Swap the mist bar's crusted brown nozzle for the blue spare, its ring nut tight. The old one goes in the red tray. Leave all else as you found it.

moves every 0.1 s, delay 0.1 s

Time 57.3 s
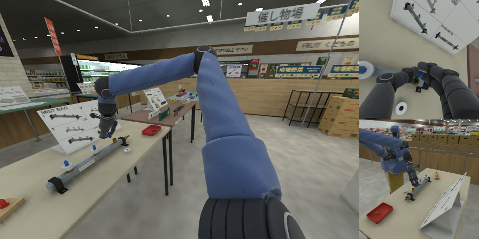C521 R389588415459580544513457589000t500488677i515505676m485514679e526488394

hold
hold
hold
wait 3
R506498499499501501500e509514509
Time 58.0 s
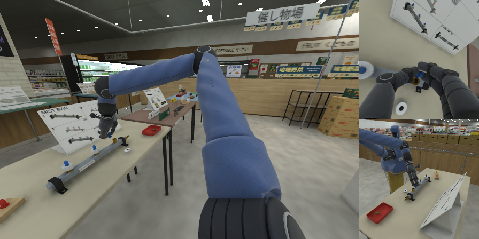C521 R389589415459580544514457589000t500488677i515505676m485514679e526488394

R512499501498503501500e516524515
R515501503498504501500e517525515
R513501502498503501500e514520511
R507501500e508516509
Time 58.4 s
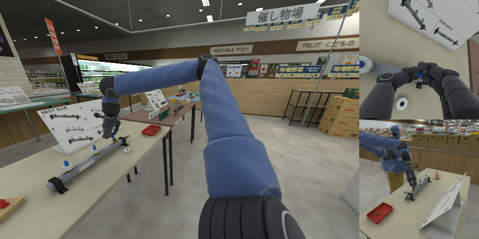C521 R393589416459580544518460590000t500488677i515505676m485514679e531495398

R502501499e503514508
hold
hold
hold
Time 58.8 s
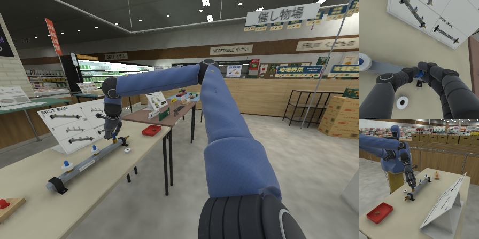C521 R394590416460581543518461590000t500488677i515505676m485514679e533500400

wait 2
R500500498e501508504
R501501498e501513506
R501502499e502514507
R500502499e501514507
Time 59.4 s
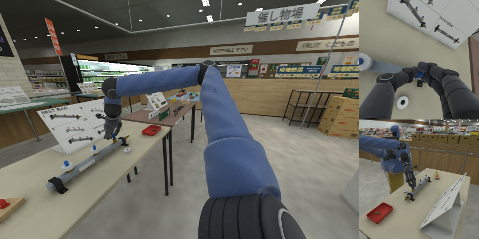C521 R395591416460581543518461590000t500488677i515505676m485514679e533501401

R500504499
R500504499
R500502498
R501501498
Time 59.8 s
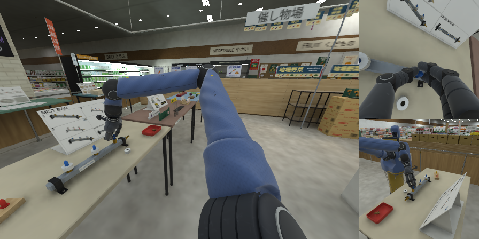C521 R394593416460581543518461590000t500488677i515505676m485514679e533505403

hold
hold
hold
R500499499t500503499m500494498
Rt500499500m500499500
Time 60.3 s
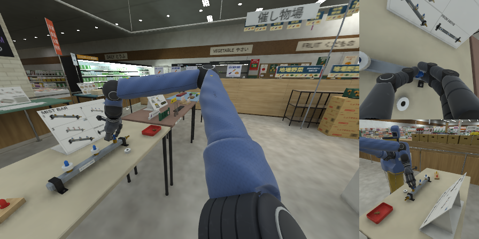C521 R395593416460581543518461590000t500488677i515505676m485514679e533505403

Rt500498500i500502500m500502500
Rt500497500i500503500m500503500
Rt500496500i500505501m500504500
Rt500492500i500510501m500507499
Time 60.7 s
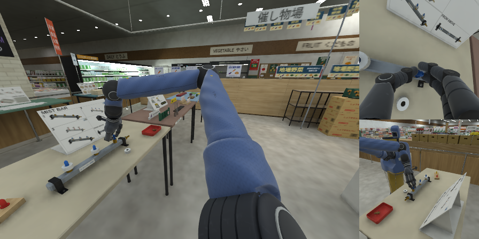C521 R395593416460581543518461590004t500486677i515507676m485517679e532505403

Rt500485500i500519502m500513499
Rt500479500i500526502m500520499
Rt500478500i500526502m500520500
hold
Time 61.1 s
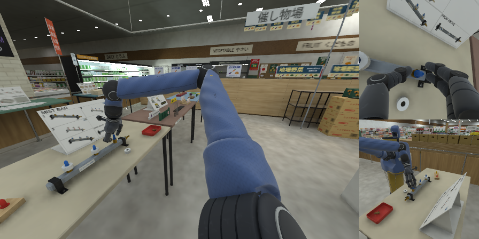C521 R395593416460581543518461590039t500468677i515528678m485532678e533505403

Ri500510500
hold
hold
hold
hold
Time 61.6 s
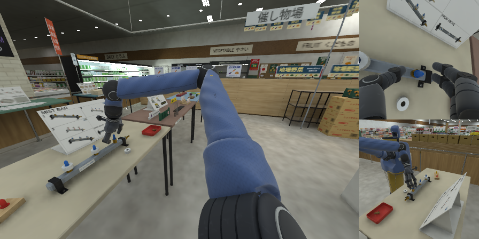C521 R395593416460581543518461590063t500457677i515542678m485542678e533505403

R500497498
R500491498
R501482499
R508482497495503498500
R521491494485508492500
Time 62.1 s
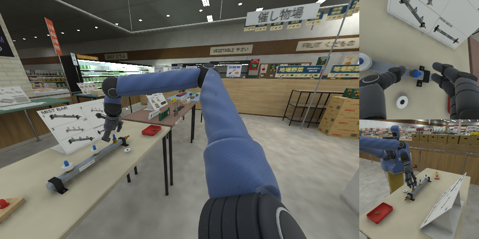C521 R395589416460581543518461590063t500457677i515542678m485542678e533504403

R533505491476512486500
R538517489472515483500e489497499
R536523490475515482500e484489495
R529520492480512485500e482490495
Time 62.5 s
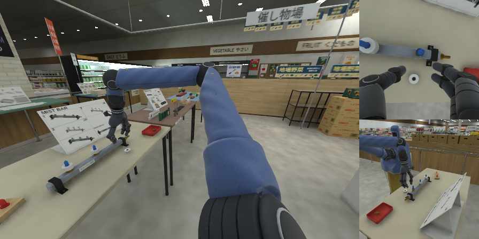C521 R409594412483597517531489594063t500457677i515542678m485542678e532502402

R519515494487508489500
R511512496492505492500
R506509498496503495500
R502505498498501498500
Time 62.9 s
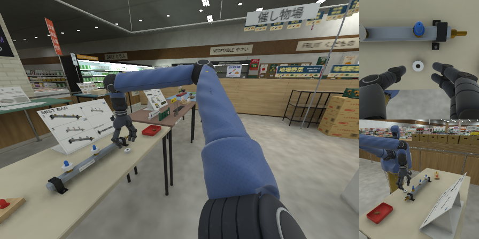C521 R417601410498600501540500592063t500457677i515542678m485542678e527500401

R501502498
R501501499
hold
hold
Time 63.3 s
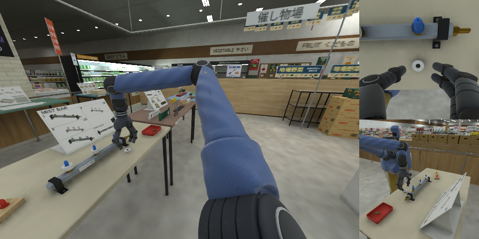C521 R418602410499600500541500591063t500457677i515542678m485542678e526501401

R500499498
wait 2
R500505497500501499500t500509500i500491500m500491500
R499513496t500503499i500497499m500497499
R499518496t500510498i500492499m500492499
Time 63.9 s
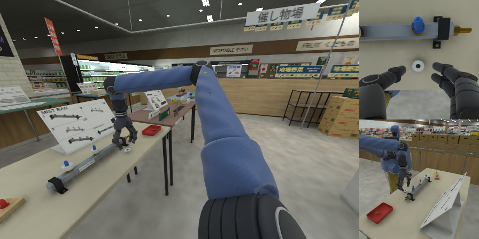C521 R418603410500600500541500591060t500458677i515541678m485541678e525501401

R500518496t500505500i500495500m500495500
R500515497
R500510498t500501500i500498500m500498500
R500504499t500511497i500491498m500491498
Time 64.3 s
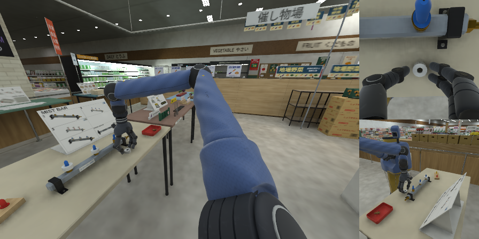C521 R417612409501600500541500591045t500466676i515533678m485533678e524505403

Rt500504499i500497499m500497499
Rt500508499i500494499m500493499
Rt500495502i500503501m500503501
R500499498t500500502i500498501m500498501
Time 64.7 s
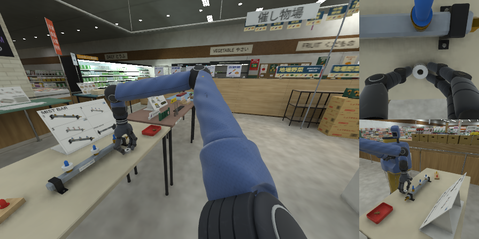C521 R417613409500600500541500591033t500472675i515528677m485528677e524506403

Rt500502501i500498501m500497501
R500498499
Rt500504500i500496500m500495500
Rt500504499i500497499m500497499
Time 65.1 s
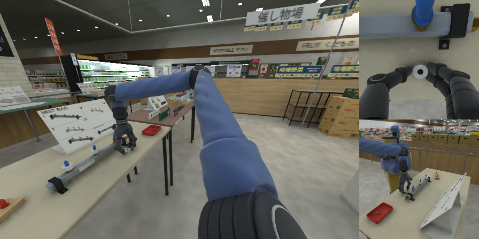C521 R417613409500600500541500591030t500474676i515526678m485526678e524506403

Rt500511496i500492497m500492497
Rt500519492i500487495m500487495
Rt500517493i500488496
Rt500517494i500487497m500487496
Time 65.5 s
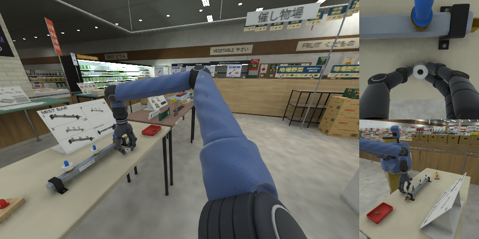C521 R417613409500600500541500591026t500475676i515524677m485524677e524506403

Rt500518494i500486496m500486496
hold
hold
Rt500516494i500487496
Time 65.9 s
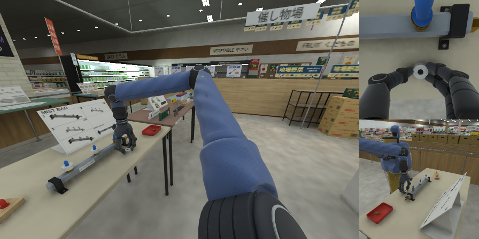C521 R417613409500600500541500591026t500476676i515525678m485524678e524506403

R500496498
R500493498t500514495i500488496m500488496
R500485499e499493497
R499475500i500489497
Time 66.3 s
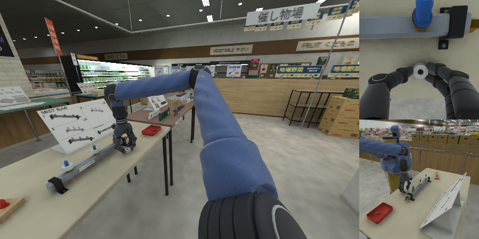C521 R417611408500600500541500591026t500476676i515525678m485524678e524506403

R498461499t500513496m500489497e498481491
R496451499e495467482
R488447502500501499500e486461477
R480450505500502499500i500490497e475460474
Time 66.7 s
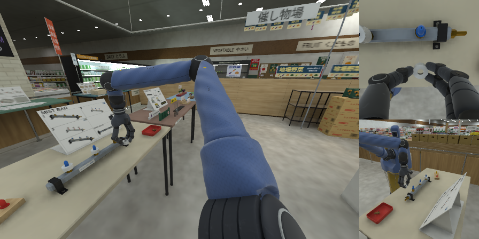C521 R415594409500600500542500591026t500476676i515525678m485524678e524496398

R473468508500503499500t500512496m500490497e468472479
R470485508500504500500i500491497e467489488
R476497507500504500500m500491497
R485500504t500511496
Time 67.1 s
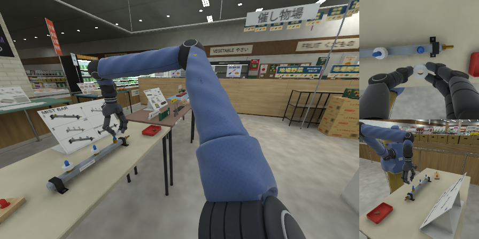C521 R404583413501600499546500589026t500476676i515525678m485524678e512483390

R492499501501501501500
R496498500
R497499499
hold
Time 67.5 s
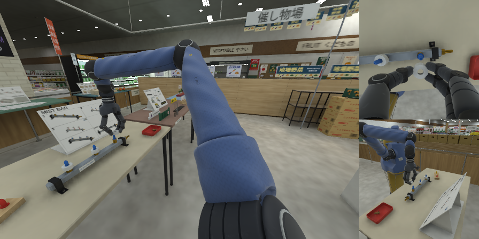C521 R401583414500600500548500588026t500476676i515525678m485524678e508483389

R499499499
hold
hold
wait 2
R494499502
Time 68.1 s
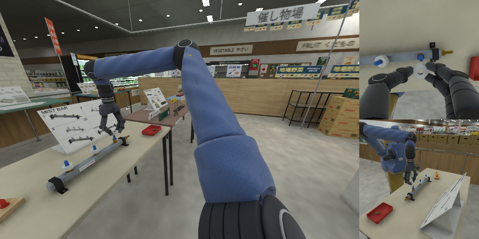C521 R400584414500600500548500588026t500476676i515525678m485524678e507484389

R488501505
R488505505
R492507504
R497509502
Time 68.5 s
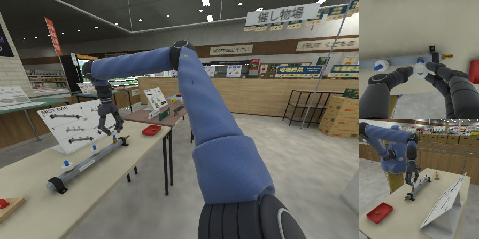C521 R396585416500600500547500588026t500476676i515524678m485524678e503484389

R500510499
R501511498
R500511499
R500510499
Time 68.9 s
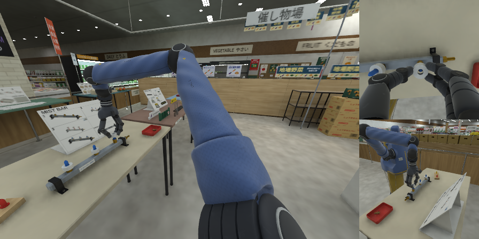C521 R396590417500600500548500588026t500476676i515524678m485524678e502487390

R500509498
R500507498
R501505498
R501502499
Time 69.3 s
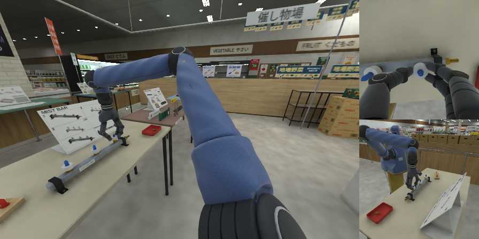C521 R395595417500600500547500588026t500476676i515524678m485524678e502489391

hold
R501500498t500513495m500490497
hold
R501499498500502500500
R501499499500510500500t500513495i500489497m500489497
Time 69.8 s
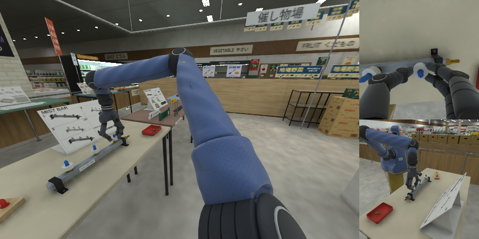C521 R395595417500600500548500588026t500476676i515525677m485524678e502490392

R500500499500521500500e497505503
R500500499500534500500t500514495
R500499499500544500500
R500499499500549500500
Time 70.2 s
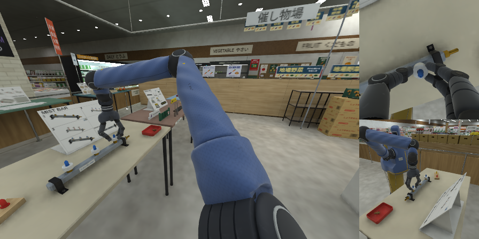C521 R395596417500600500577500564026t500476676i515524677m485524678e502491393

R500499500500550500500
R500499500500549500500e498513507
R500499500499549500500
R500499500500550501500e499512506
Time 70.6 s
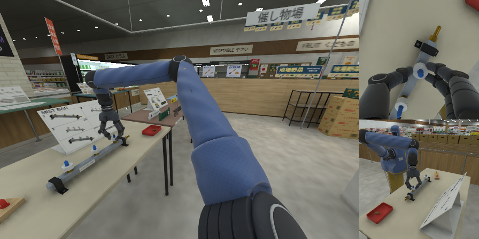C521 R395596418500600500600500496026t500476676i515524677m485524678e502496396

R500499500500549500500
R501499500500550500500
R501499500500549500500e499511506
R501499500500548501500e500507504
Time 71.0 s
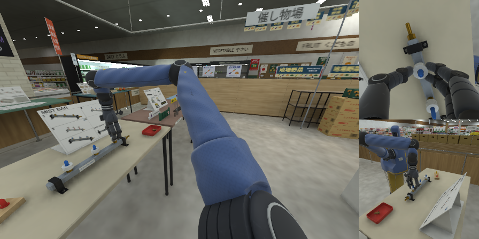C521 R395596418500600500571500430026t500476676i515524677m485524678e502501398

R501499500500547500500e499504502
R501499500500547500500e499504502
R501499499500547500500e500503502
R502499499500547500500e500502501
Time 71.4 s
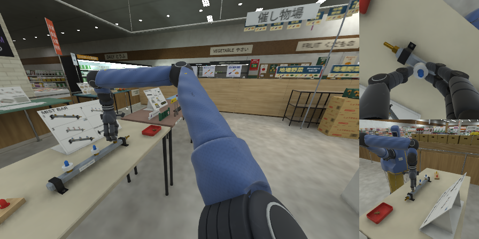C521 R395596419500600499508499400026t500476676i515524677m485524678e502502399

R502499499500547500500e500502501
R501499499500547500500t500513496i500490497e500503501
R501499499500547500500e500503501
R502499499500548500500e500502501
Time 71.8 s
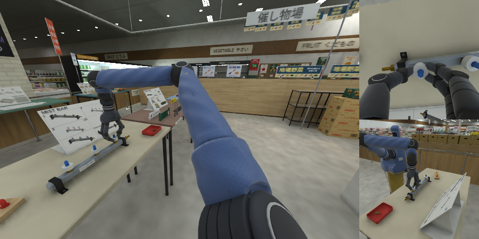C521 R396596419500600499442499419026t500476676i515525678m485524678e503502399

R501499498500548500500e500503502
R501499498500547500500e500503502
R501499498500547500500e499502501
R501499498500547500500t500511496i500491497m500490497e499503501
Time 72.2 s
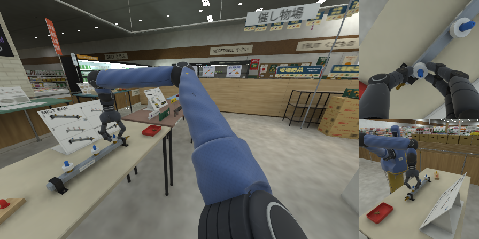C521 R396596418500600500403500476026t500476676i515525678m485524678e504502400

R501499498500547500500m500491497e499503501
R501499498500547500500e498502501
R500499498500548500500e498501500
R500499498500547500500e498502500
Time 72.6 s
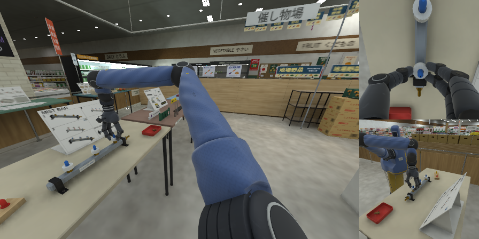C521 R396596417500600500410500544026t500476676i515525677m485524678e504502399

R500499498500547500500e498503501
R501499498500535500500t500513495i500490497m500490497
R501499499500517500500
hold
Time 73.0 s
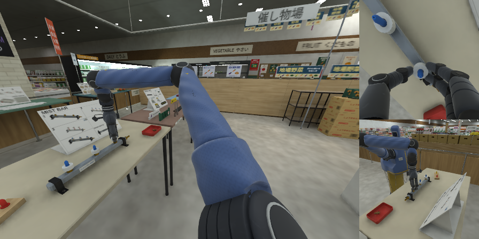C521 R396596417500600500449500586026t500476676i515525677m485524678e504502400

hold
R500499500500498500500t500510497i500493498m500492498e498496497
R500499500500497500500t500503499i500498499m500498499e497492495
R500498500500494500500t500499500i500501500m500501500
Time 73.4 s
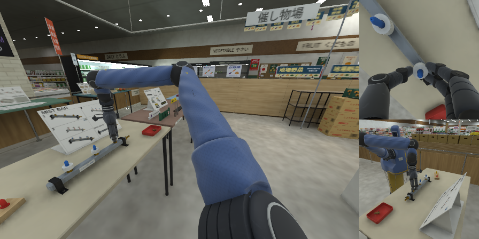C521 R396596417500600500450500586026t500475676i515524677m485524677e504502399

R500499500501490500500t500498500i500502500m500503500
R501499500501480500500t500497500i500504500m500504500
R501498499500470500500
R500497498500462500500e498495497
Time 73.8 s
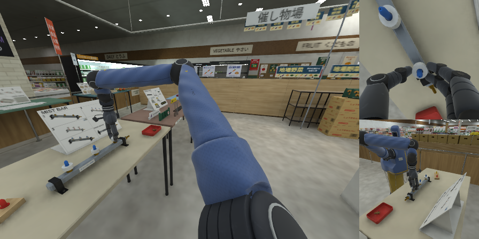C521 R396596418500600500432500573032t500472676i515527677m485527678e504500398

R500498499500455500500t500498500
R500498499501452500500m500501500e497492495
R501499500501452500500t500498500
R501498499500452500500e497491494
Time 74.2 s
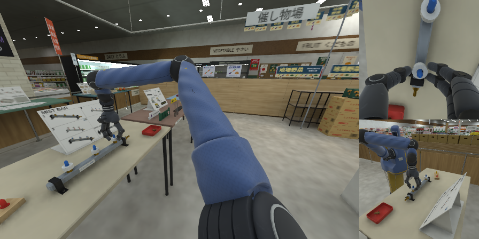C521 R396596418500600500401500515036t500470676i515529677m485529678e503496396

R501499499500452500500
R499498499500452500500e496491494
R500497499501451500500
R500498499501450500500e495490492
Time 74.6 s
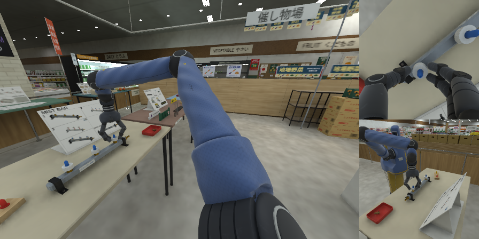C521 R396596418500600500416500446037t500469676i515529677m485529678e503492393

R500499499500450500500
R499498499500449500500e493489491
R499498499500449500500
R500498499501450500500
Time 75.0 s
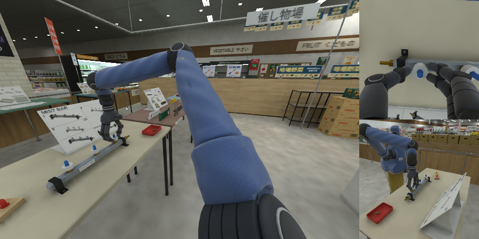C521 R396596418500600499476499403037t500469676i515529677m485529678e501486389

R500498499501450500500
R499498499500451500500
R499498498500452500500e497500499
R500498498501452501500e499504503
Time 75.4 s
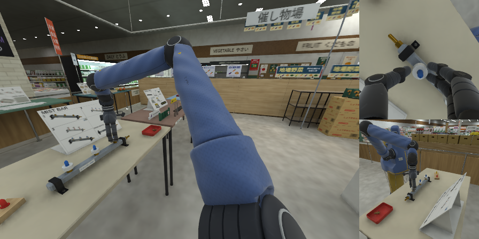C521 R395596418501600499548499412037t500469676i515529677m485529678e499481385

R500498498500452501500e499504503
R500498498500452500500e497503501
R500498498501452500500e496503501
R500498498501452500500e497503502
